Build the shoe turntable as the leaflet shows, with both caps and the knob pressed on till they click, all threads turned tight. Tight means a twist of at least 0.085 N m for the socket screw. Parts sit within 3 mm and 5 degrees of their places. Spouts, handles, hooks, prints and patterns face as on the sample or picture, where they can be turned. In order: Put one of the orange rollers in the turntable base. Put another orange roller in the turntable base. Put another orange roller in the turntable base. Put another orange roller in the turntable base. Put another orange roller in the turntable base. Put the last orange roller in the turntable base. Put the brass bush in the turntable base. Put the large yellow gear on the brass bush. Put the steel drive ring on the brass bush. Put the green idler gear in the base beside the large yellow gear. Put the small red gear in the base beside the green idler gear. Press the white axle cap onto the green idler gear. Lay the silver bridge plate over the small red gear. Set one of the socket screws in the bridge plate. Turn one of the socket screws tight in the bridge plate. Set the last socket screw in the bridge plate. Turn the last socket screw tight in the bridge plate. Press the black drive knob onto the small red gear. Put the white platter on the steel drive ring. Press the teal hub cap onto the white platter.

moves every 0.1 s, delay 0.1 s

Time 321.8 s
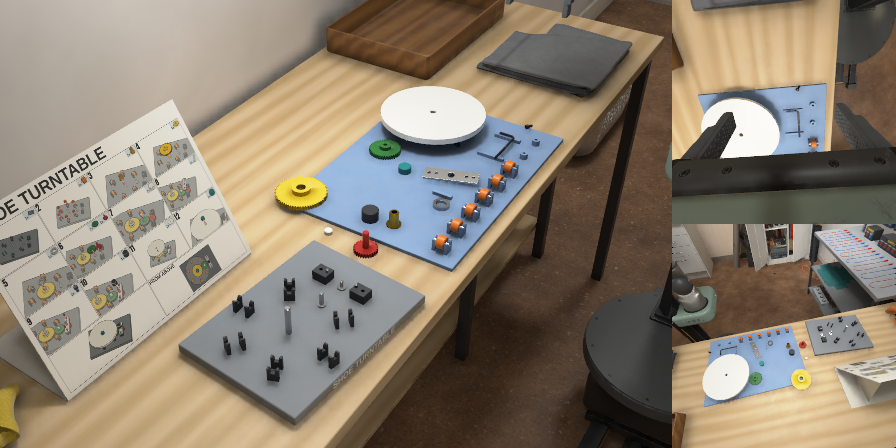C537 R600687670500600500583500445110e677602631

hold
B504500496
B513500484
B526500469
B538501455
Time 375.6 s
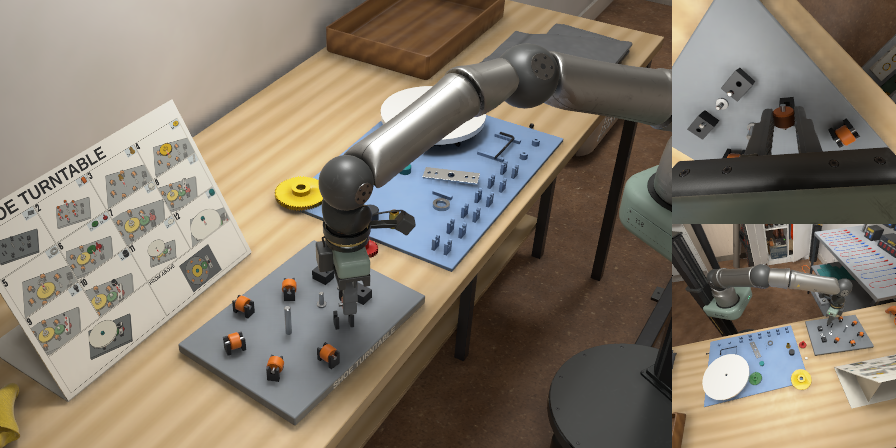C537 R503737505501600501519501402022e574667560

hold
hold
R499504500
R499508500
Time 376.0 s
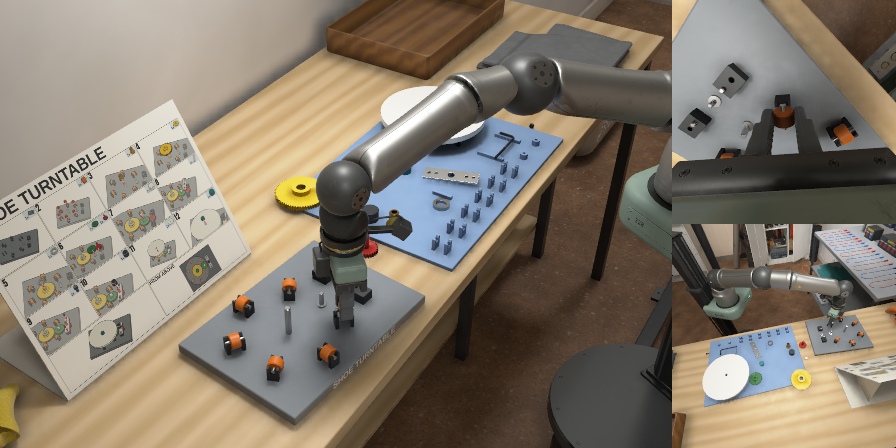C537 R502738504500600500520500402022e573668559

R500510500
R500507500
R500504500
R500501500
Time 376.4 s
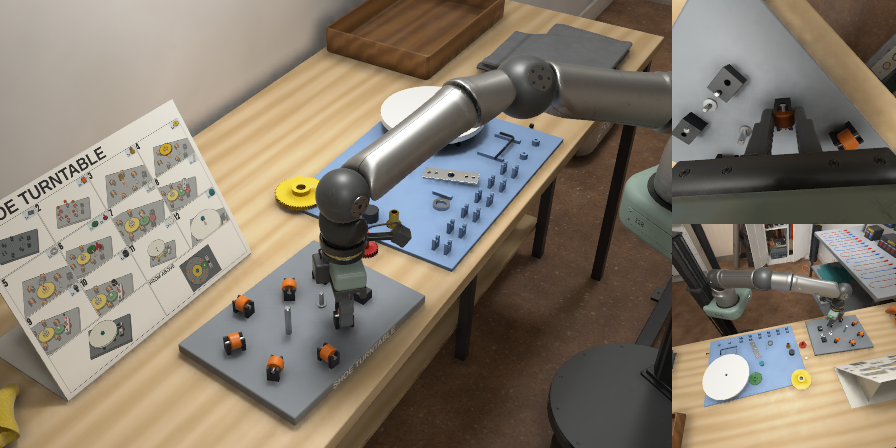C537 R502741504500600500520500402022e573669559

hold
hold
hold
R500500500500500500510
R500500500500500500509
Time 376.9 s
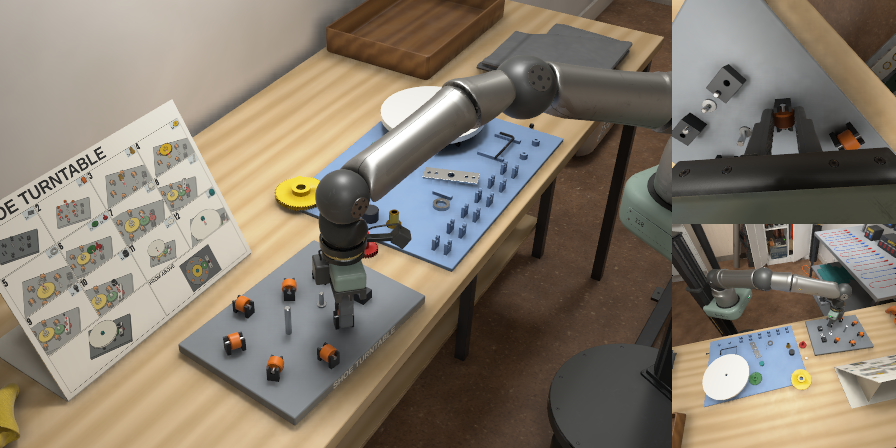C537 R502741504500600500520500402022e573669559

hold
hold
R500494501
R500484501500499501500
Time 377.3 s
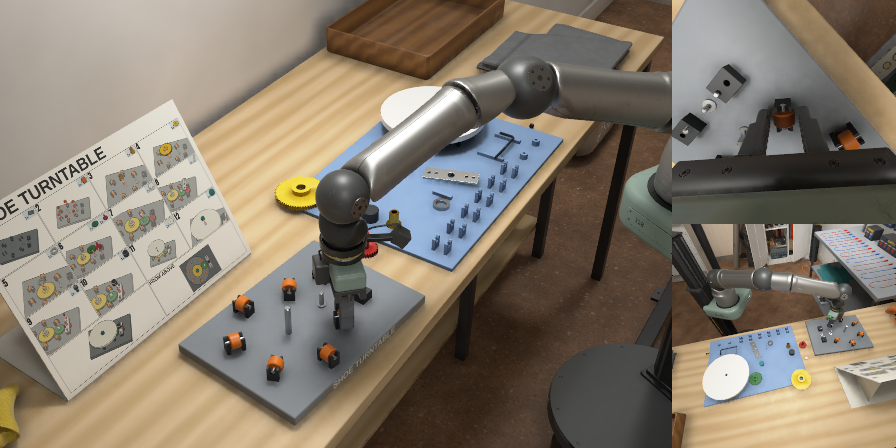C537 R502741504500600500520500402031e573669559

R503478510498496502500
R509480525496492503500e504469543
R513486539495488504500
R516493543494486505500
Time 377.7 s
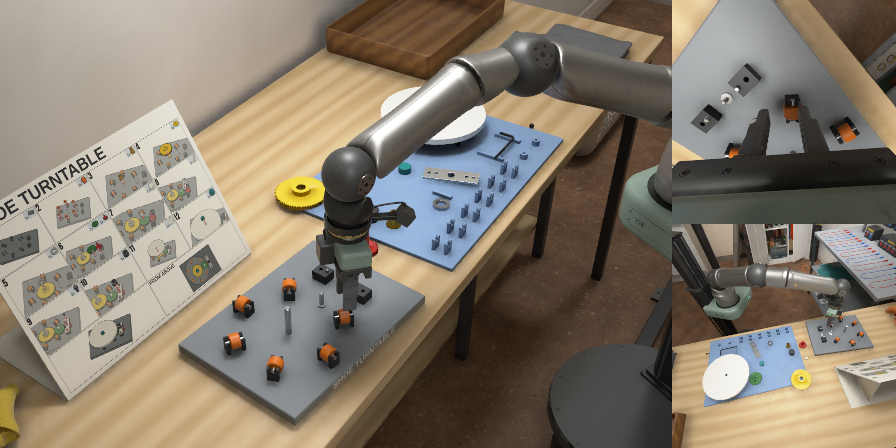C537 R503734509498600497526498404031e574661568

R516498543494485505500
R515500542495485506500
R515502540495485506500e518486552
R515501540495485506500e519491551
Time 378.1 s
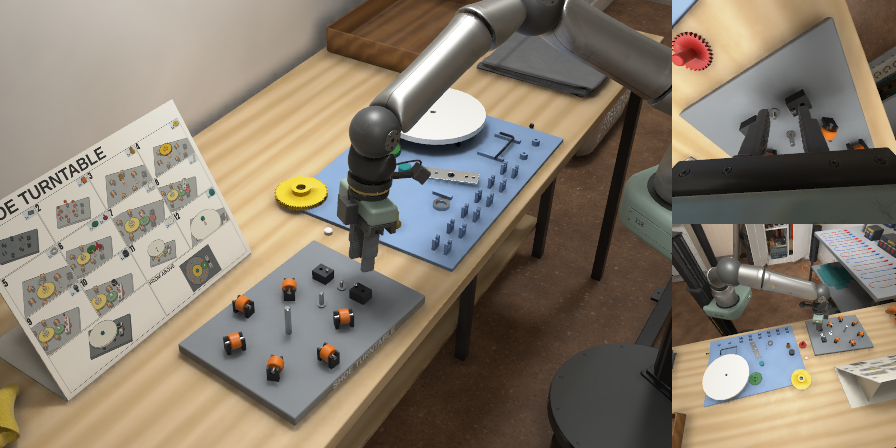C537 R510732528491599487547493412031e581648593

R513501540495486507500e522492549
R514501539495486508500
R515501541495485508500
R515501544496486508500
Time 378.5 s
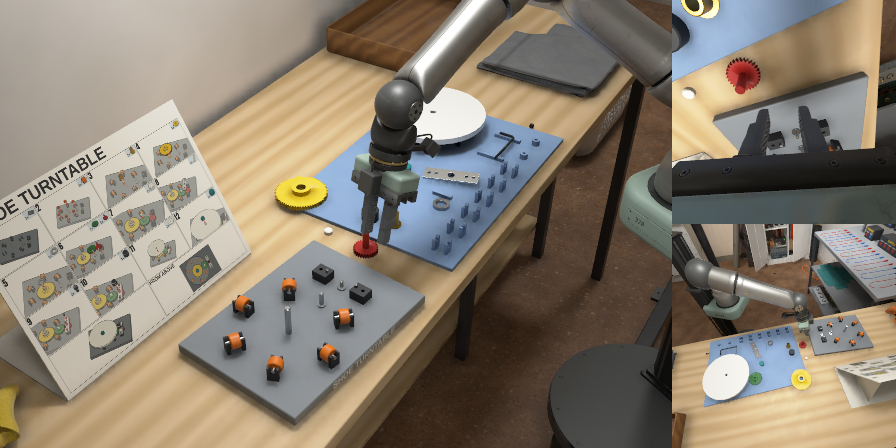C537 R516732546484596477566493425031e590644615

R515503543497487508500
R515505541497488507500e528511543
R512508533497491505500e523514536
R508511522499495503500e513511522
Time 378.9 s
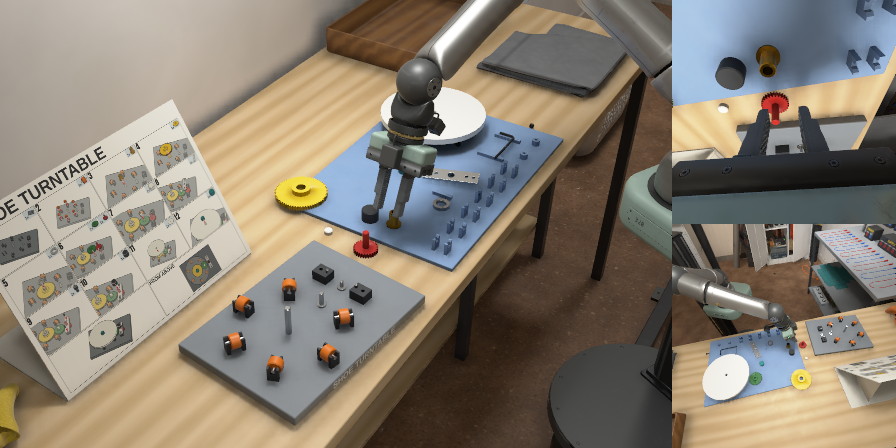C537 R522733565478592467581498441031e602646635

R504510510500498502500e505506510
R501505504e502502503
hold
R500500500
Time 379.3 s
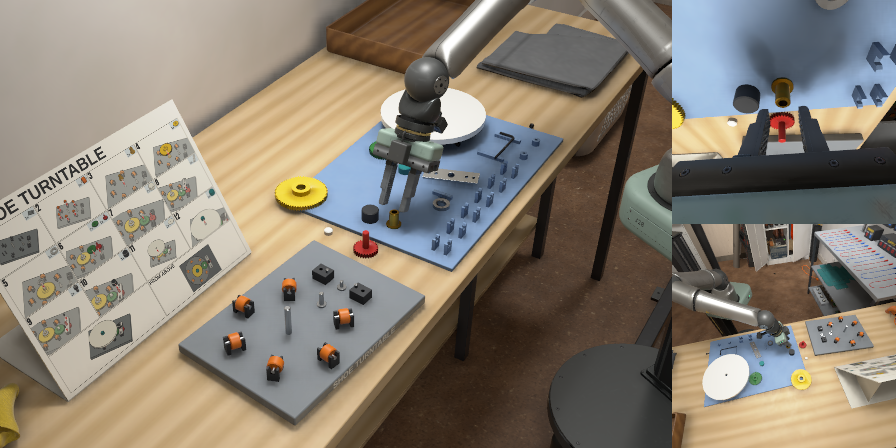C537 R524737571476591465583501445031e606649641

hold
R500504500
R499511500
R500515500
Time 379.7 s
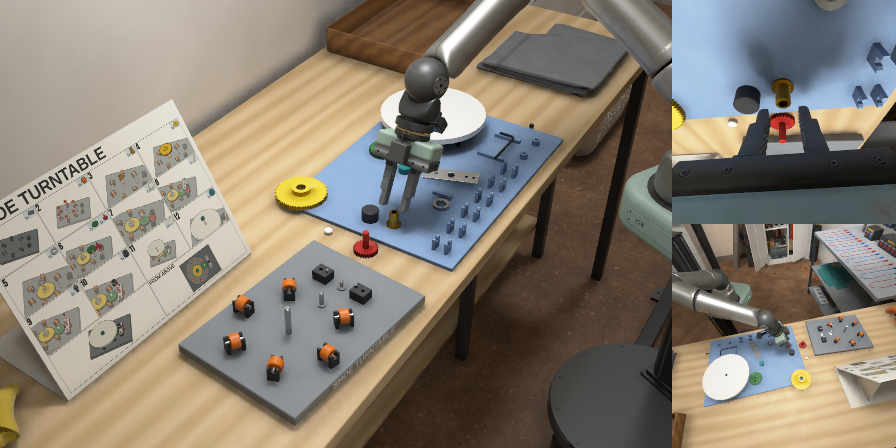C537 R524738571476591465583501445031e605649641

R500514500
R500510500
hold
hold
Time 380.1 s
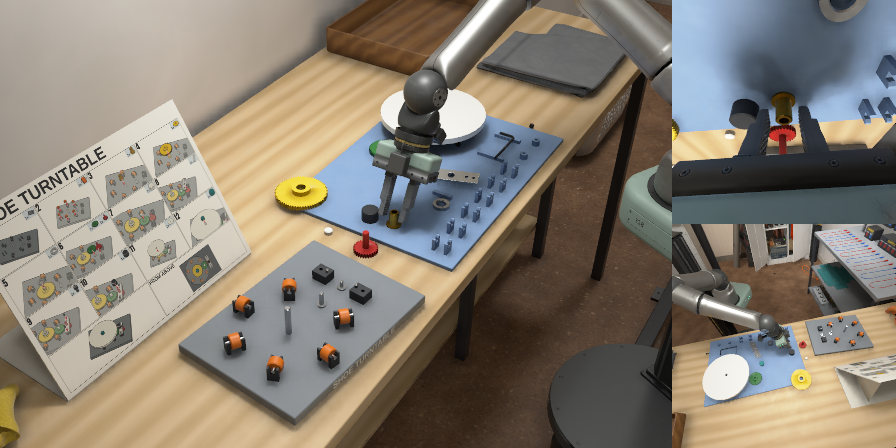C537 R524743571476591465583500445031e603651641

hold
R500500500500500499469
hold
hold
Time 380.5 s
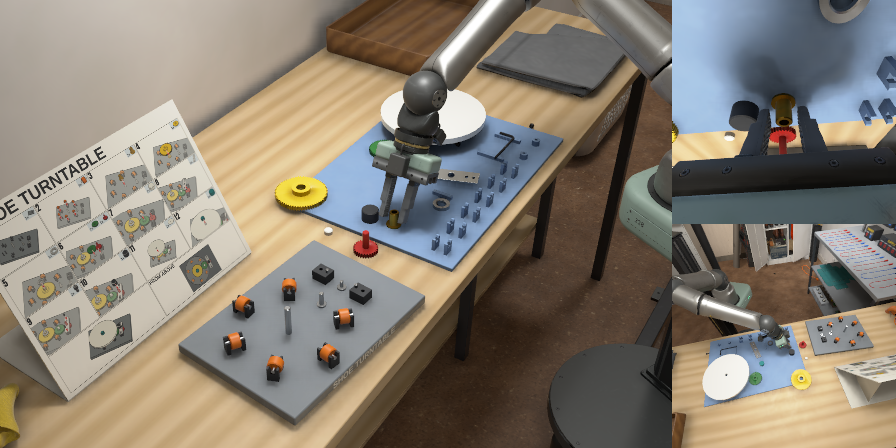C537 R524744571477591465583500445029e603651641

hold
R499494499
R498483496500501500500
R492475487500502500500
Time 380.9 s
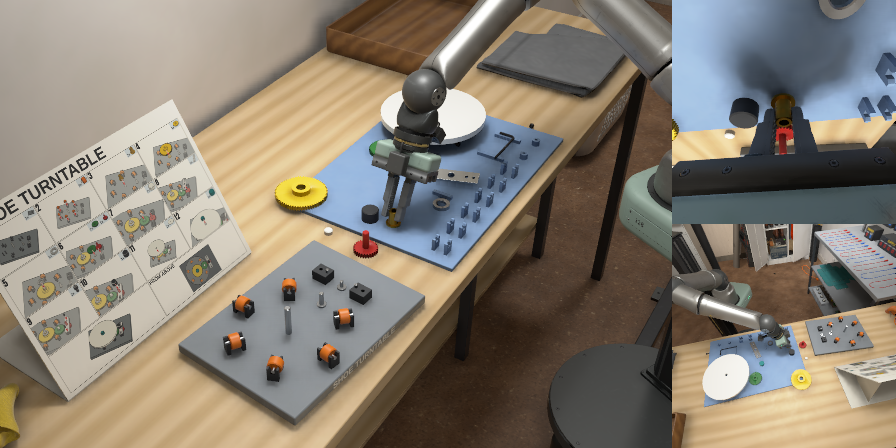C537 R524742571477591465583500444016e603651641

R483475474500503500500
R475479463500504500500e479494473
R473484457500504500500e474498468
R471489456500504501500e472501464
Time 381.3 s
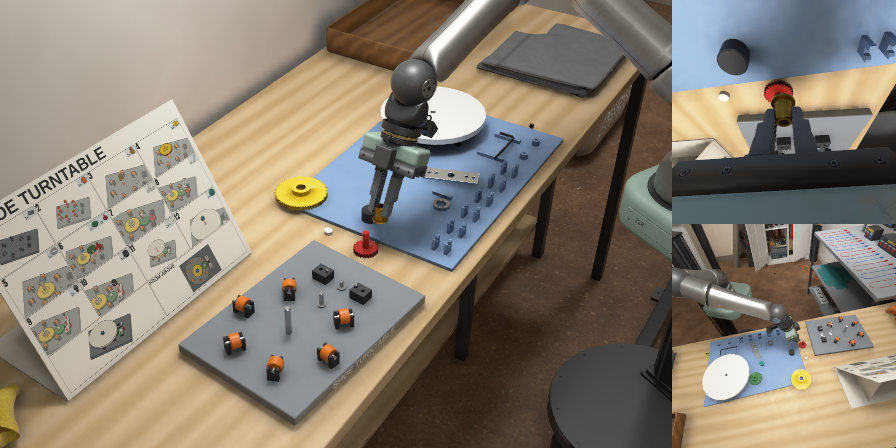C537 R516731558475591466580500440016e599647632

R471491455500505501500e473503461
R471493455500506500500e474505459
R471493455500505501500e475507458
R470493455500505501500e476510457
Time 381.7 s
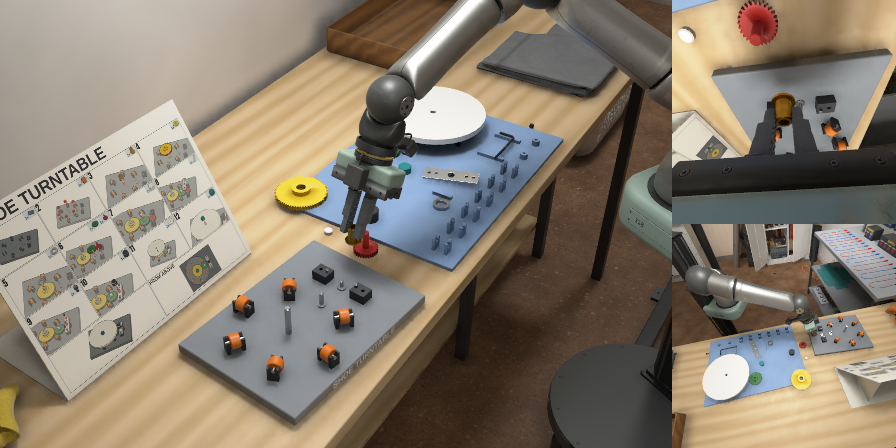C537 R504728538473591468576500435016e587648615

R470493455500505501500e478512455
R471494455500505501500e479515453
R471494456500505501500e482518451
R471495456500505501500e484522449
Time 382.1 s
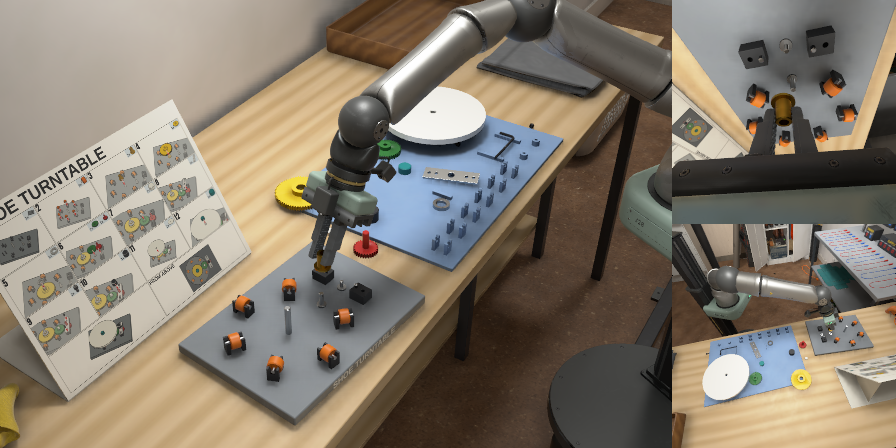C537 R491725518470591471571500429016e577654595

R473497457500504501500
R478501465500503501500
R485507477
R491508489
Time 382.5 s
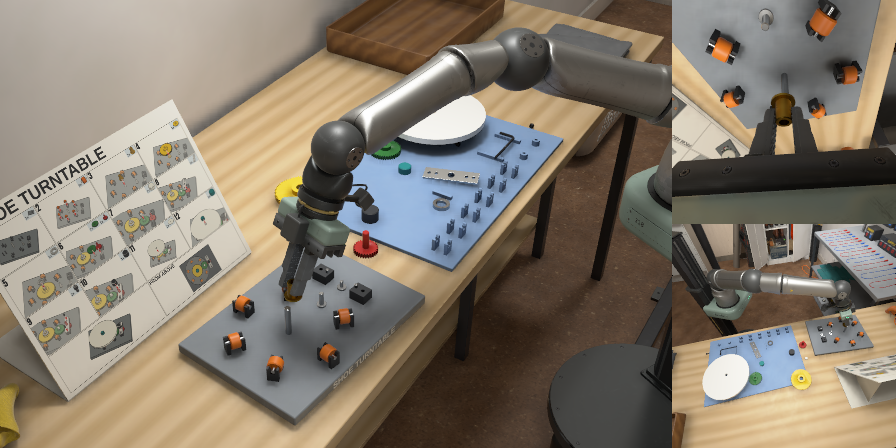C537 R481725501468591472567500426016e572664573

R496504496
R499501499500500500500
hold
hold
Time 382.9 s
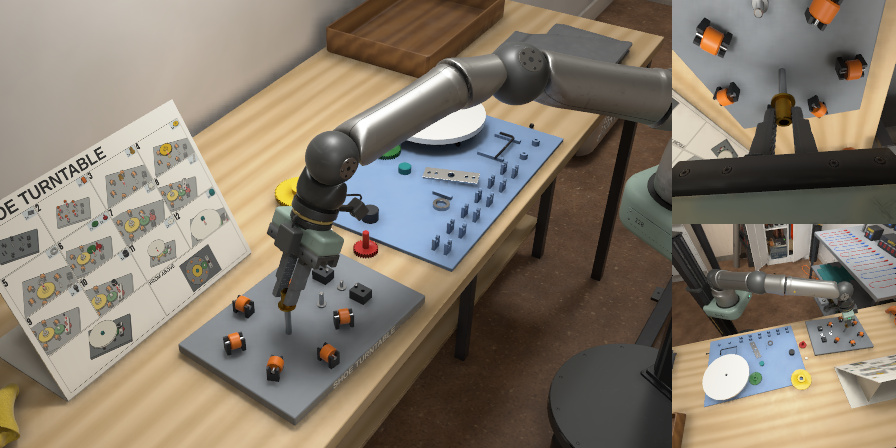C537 R479727499468591472567501425016e571668568

R501505501
R500512501
R500518500
R500521500
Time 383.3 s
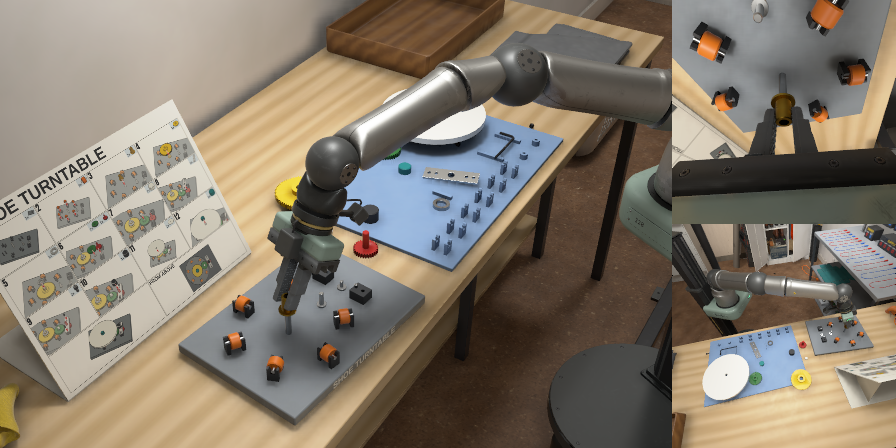C537 R479730499468591472567501425016e571669568

R500521501
R500520500
R500515500
R501510500
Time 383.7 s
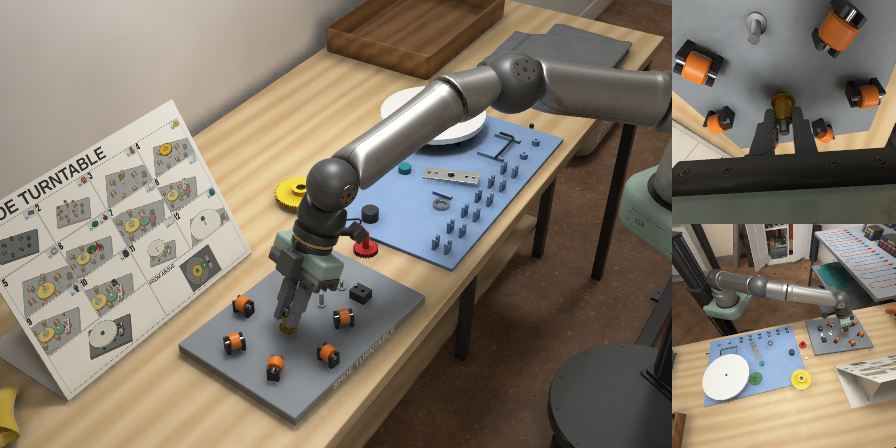C537 R479739499468591472567501425016e570673569

hold
R500502500
hold
hold
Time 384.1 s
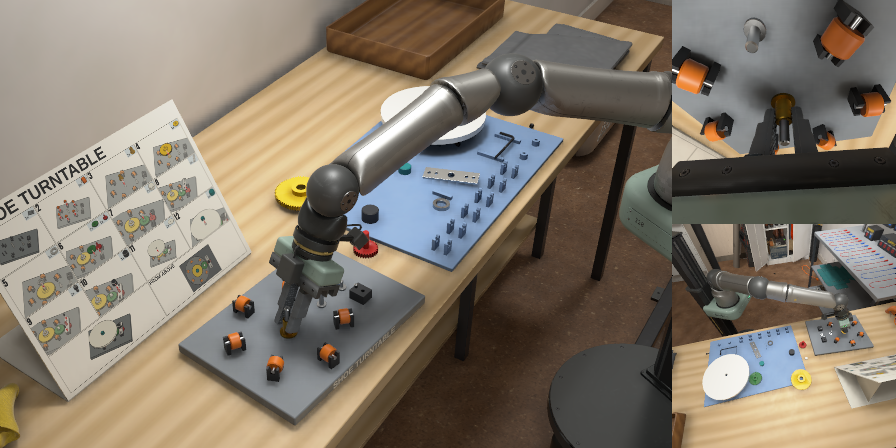C537 R479741499468591472567501425016e570674569

R500500500500500499532
hold
hold
hold
R500498500
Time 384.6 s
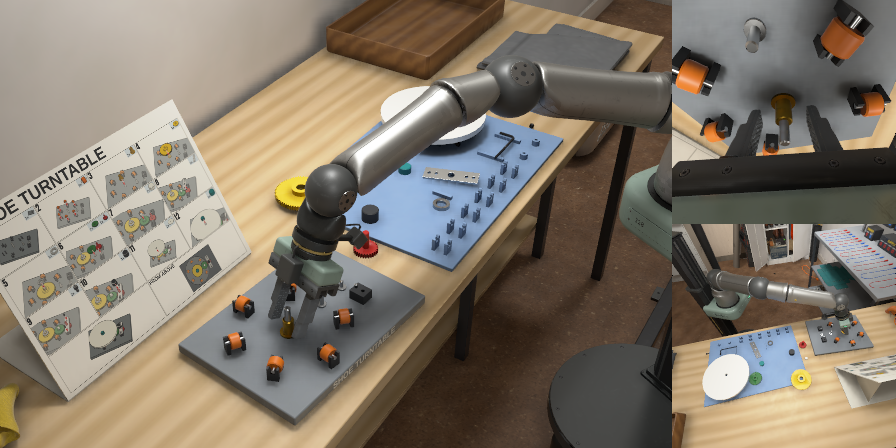C537 R479741499469591472567500425048e570674568

R500489502
R501478507
R501469518e504483519
R500466530
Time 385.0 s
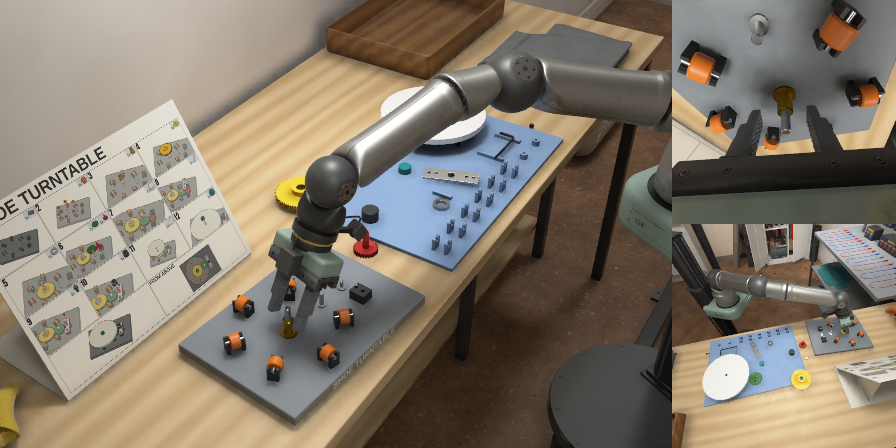C537 R480736500469591472567500425048e570671569

R501471541500501500500
R502478546
R502485550
R502490551
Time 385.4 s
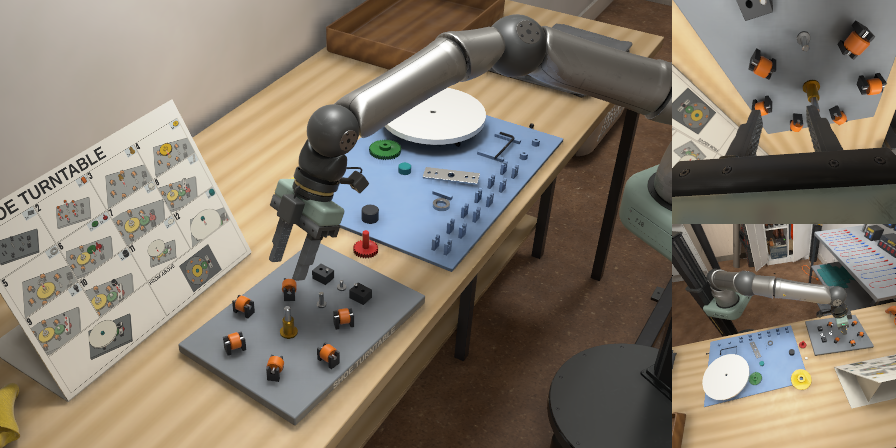C537 R480724517468591473566501425048e573662583

R502493552e510493539
R502496553
R502499553
R502500553500501500500
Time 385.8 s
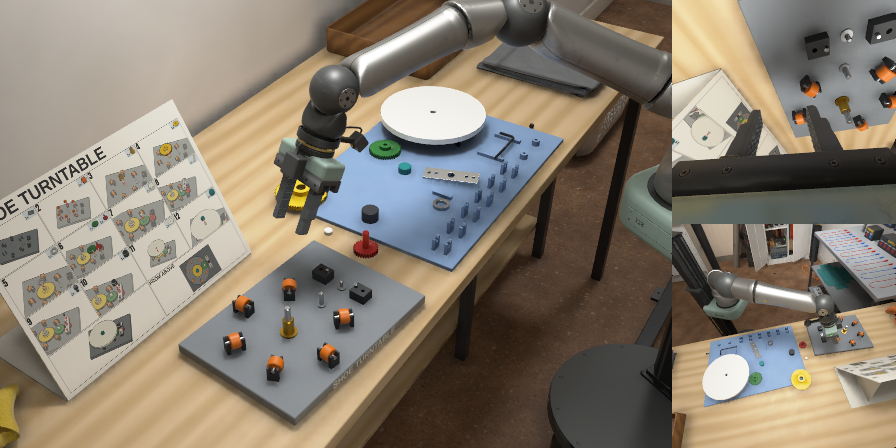C537 R480720540468591473566500425048e577658601

R502501553
R502503553e511503531
R502506552e510508531
R502509552
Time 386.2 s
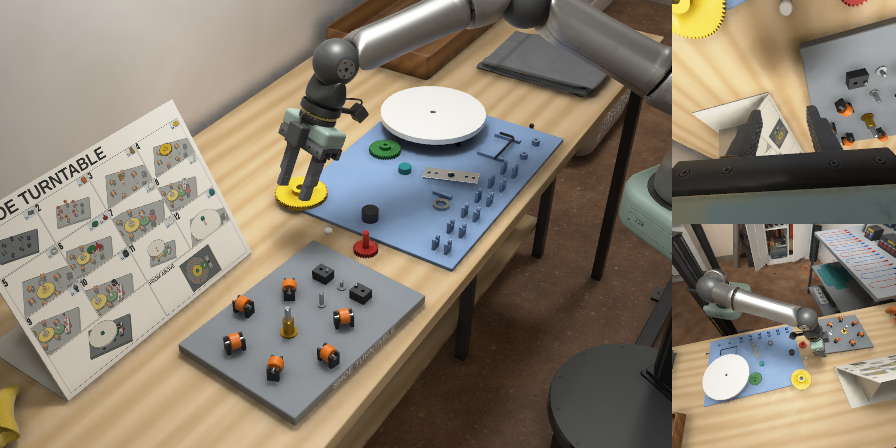C537 R480721563468591473565500424048e582657615

R502513551
R501518548500501500500
R501526541
R501531532
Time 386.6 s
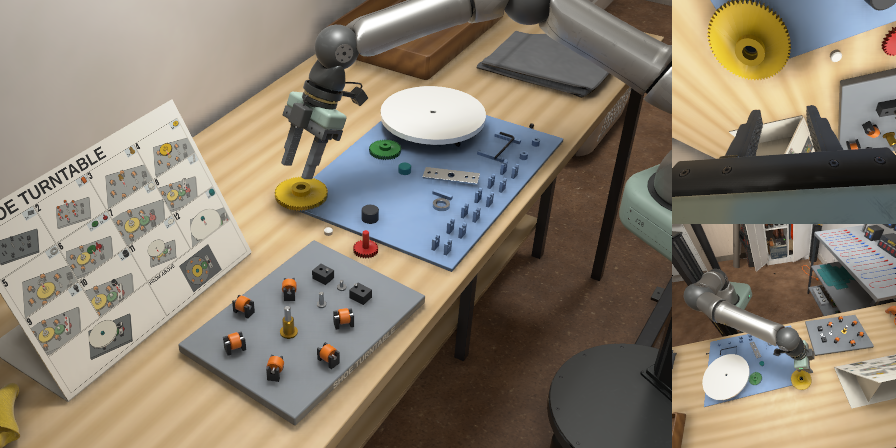C537 R481726585468591473565500424048e586661626

R501528520
R500522509
R500512502
Re499505502
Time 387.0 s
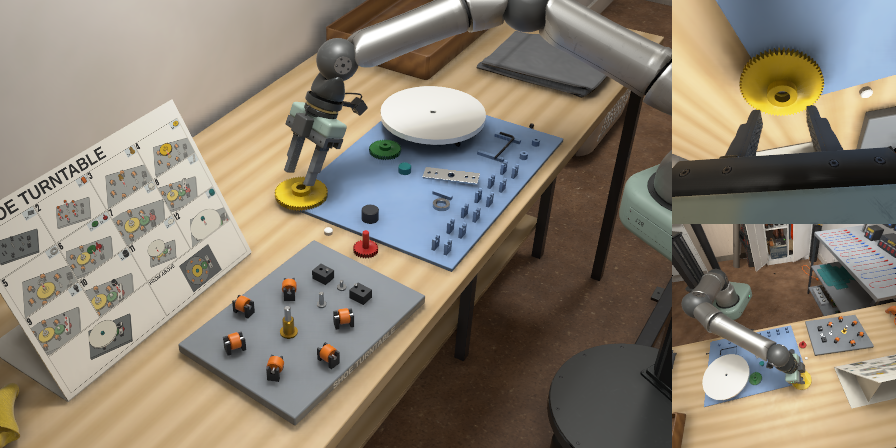C537 R481738595468591473565500424048e586667631

hold
hold
R500506500
R500511500
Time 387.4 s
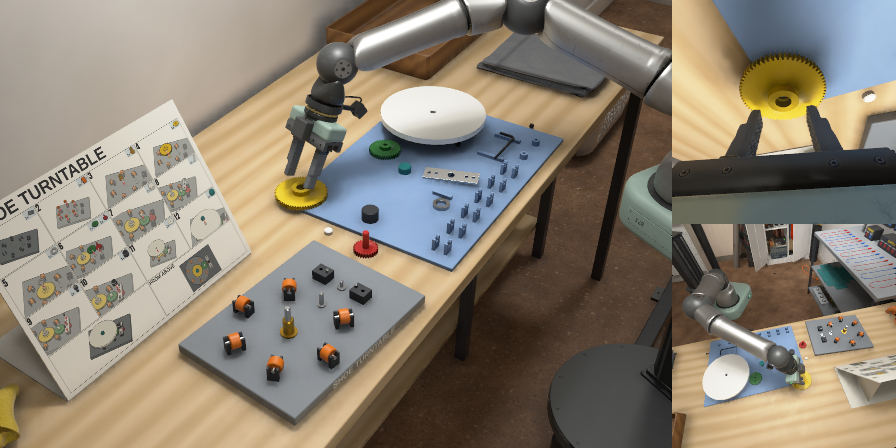C537 R481739595468591473565500424048e586668632

R500512500
R500509500
R500505500
hold
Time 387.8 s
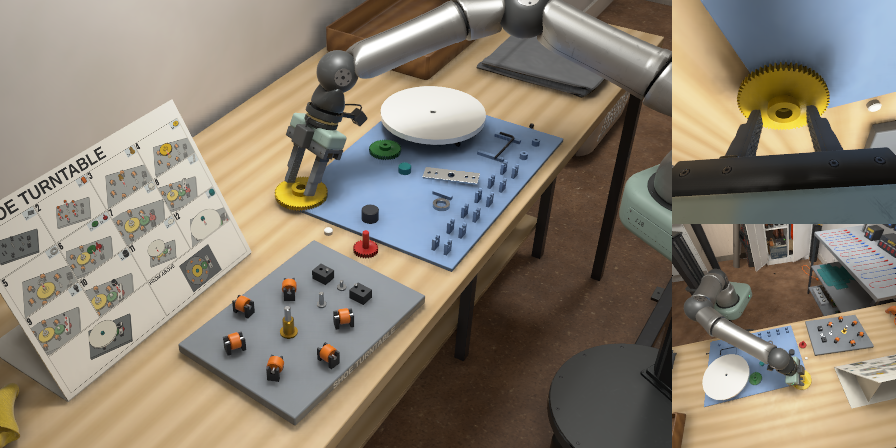C537 R481744595468591473565500424048e586670632

hold
R500500500500500500460
R500500500500500500460
R500500500500500500460
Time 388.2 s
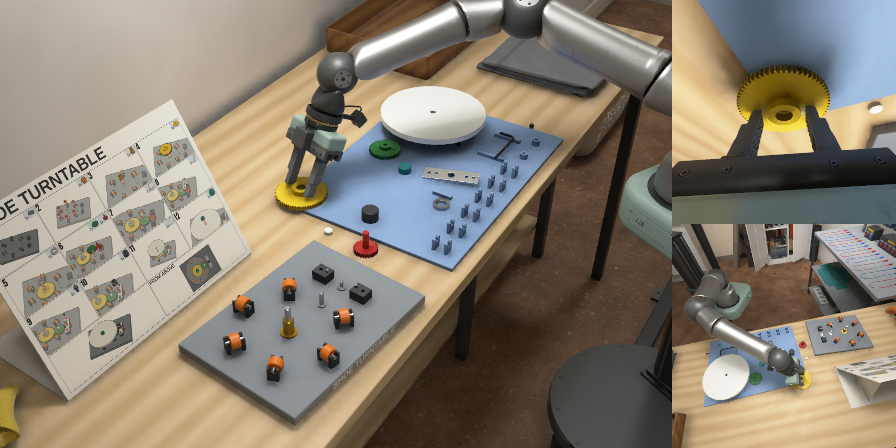C537 R481744595468591473565500424035e586671632

R500500500500500500490
R500498499500500500490
R500490496500500500490
R500480490
R499478475
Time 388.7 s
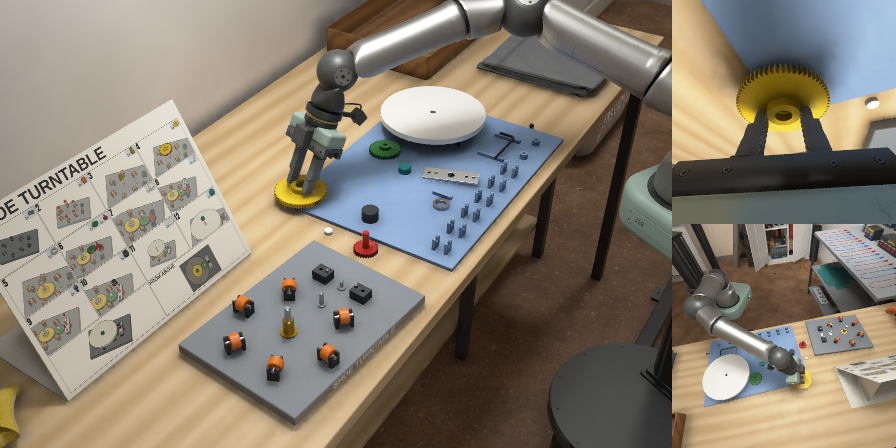C537 R481741594467591473565500424035e586669631

R498481459
R498485450e490490478
R499489449
R498492448499499500500
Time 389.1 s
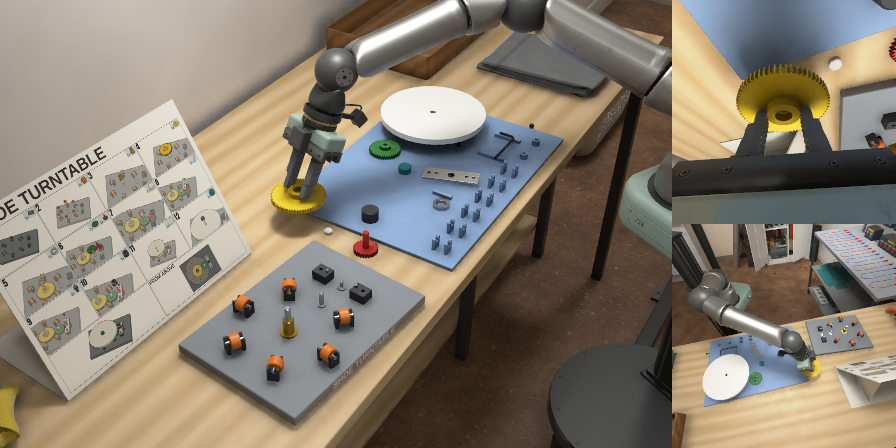C537 R480733576468591473565500424035e583664624

R498492447
R498492447
R498492447
R498493447e489500468
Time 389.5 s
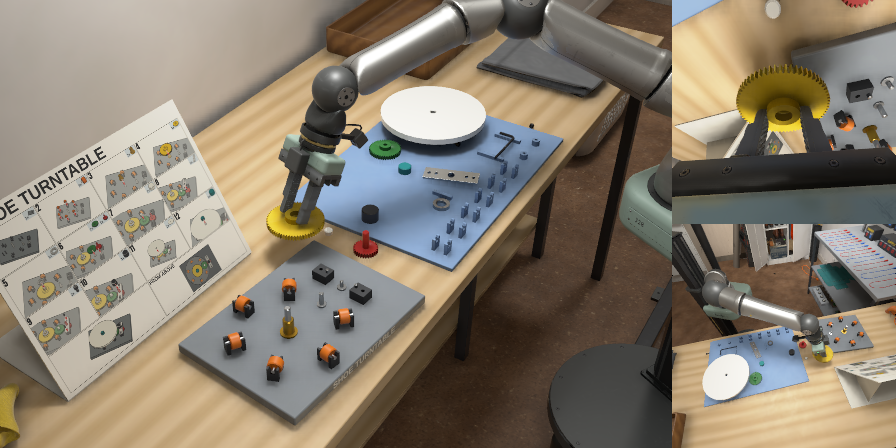C537 R480730553468591472565500424035e579661611

R498493448500499500500e489502467
R498492448e490502464
R498492447e491503462
R498493448e492506460
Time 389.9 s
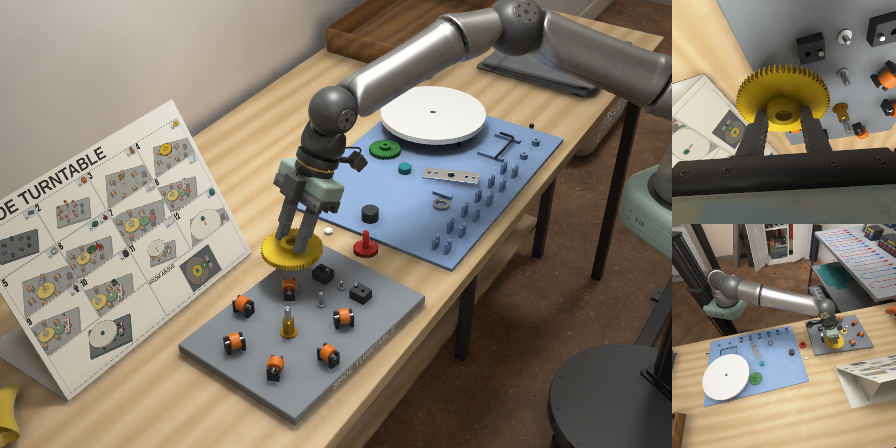C537 R480727529469591472566500425035e574661596

R498493448e494507459
R499495449e494510458
R499498454
R499504466
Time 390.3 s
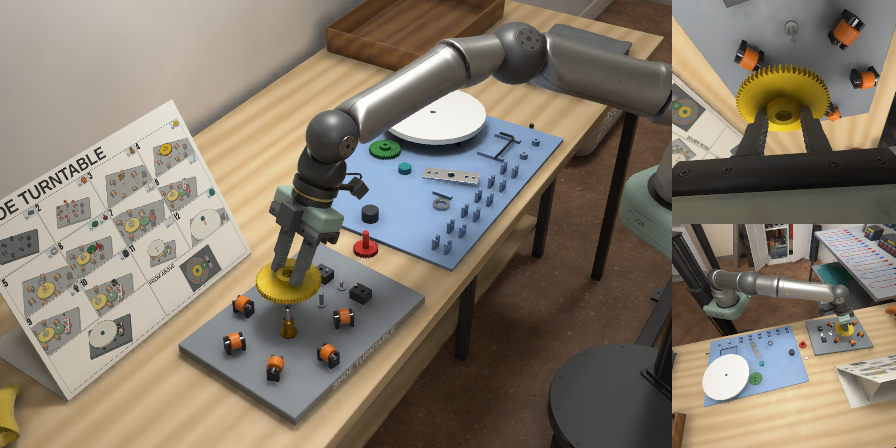C537 R480724507469591472566500425035e572664578

R499507480500499501500
R499506492
R499502498500500500500
hold
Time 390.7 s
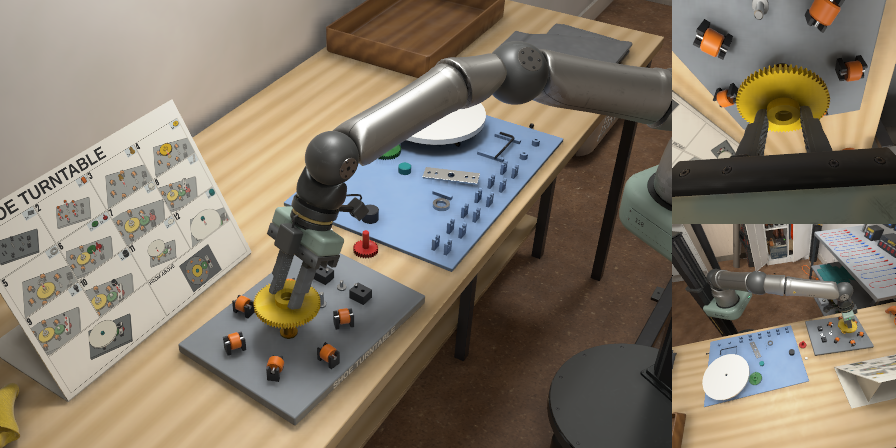C537 R479727499468591472567500425035e571668569

hold
R501506500
R501512500
R500517500
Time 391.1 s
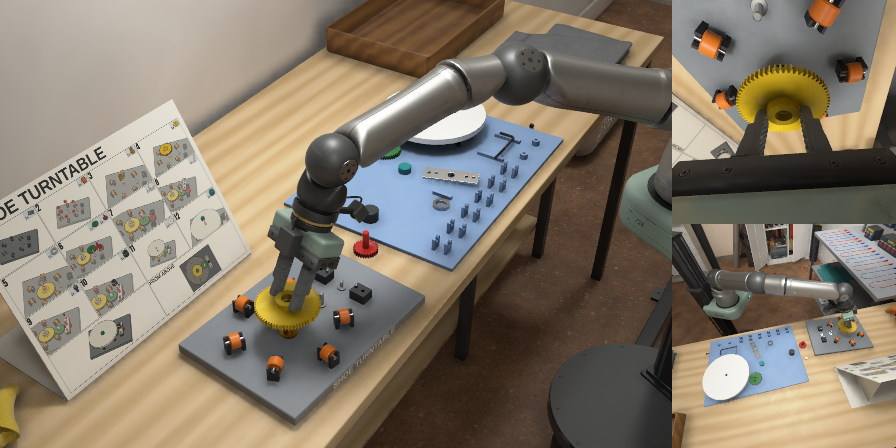C537 R480729499468591472566500425035e571669568

R500519500
R500520500
R500518500
R500514500
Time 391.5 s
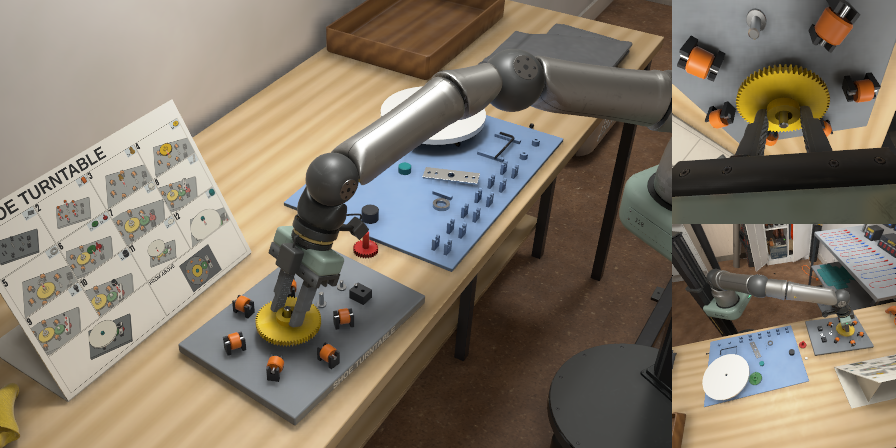C537 R480737499469591472566500425035e570672569

R500510500
hold
R500501500
hold
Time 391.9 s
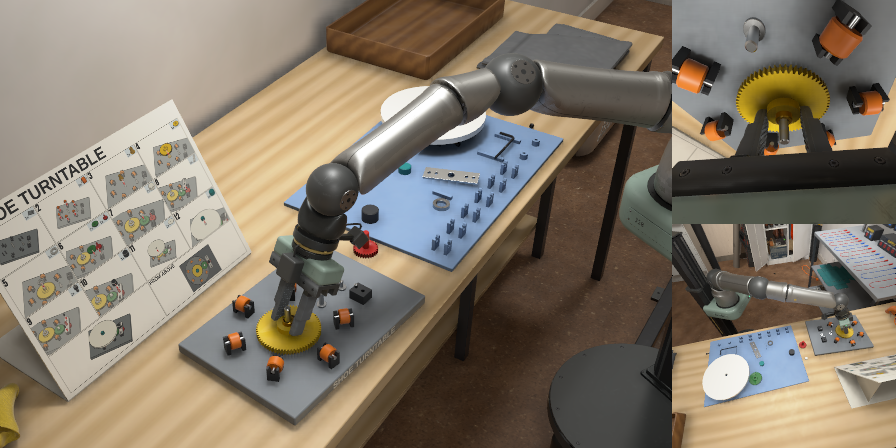C537 R479741499468591472566500425035e570674569

hold
R500500500500500500510
R500500500500500501509
hold
R500500500500500500500
R501494501
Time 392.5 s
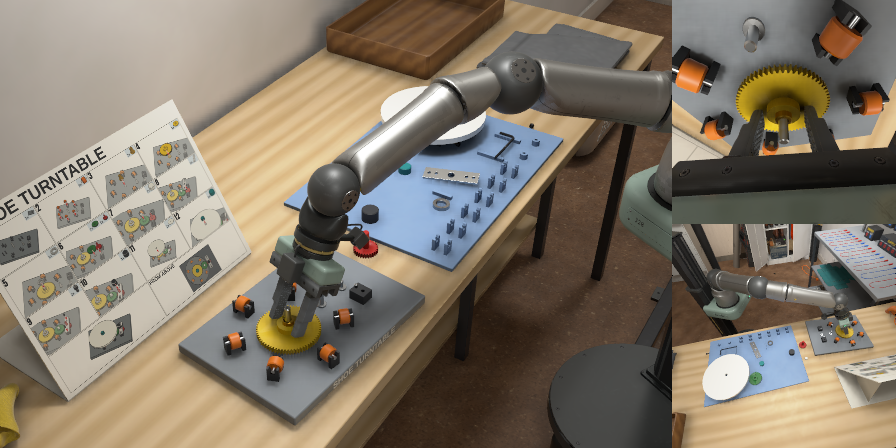C537 R479740499468590472566501425044e570673569

R502483502
R508477511
R520481525501499499500e507471535
R530489537e511467549
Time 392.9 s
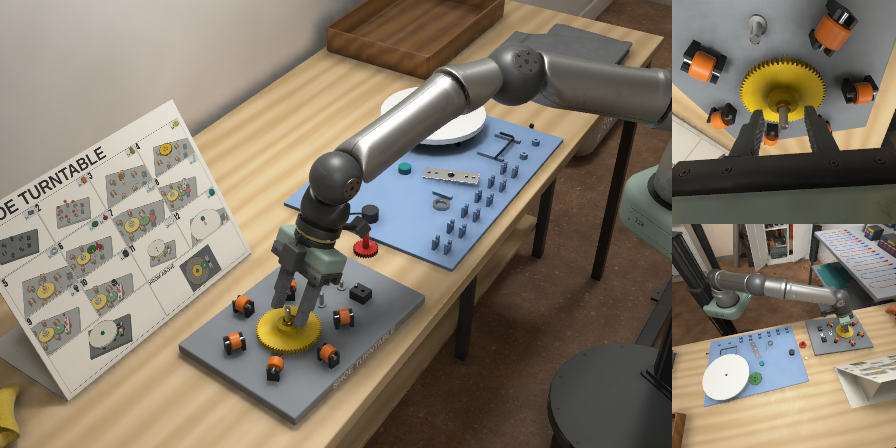C537 R481735501468590472566501425044e571668572

R534496541500499499500e515468551
R535501542501499499500
R535503542501499498500
R535504542501498498500
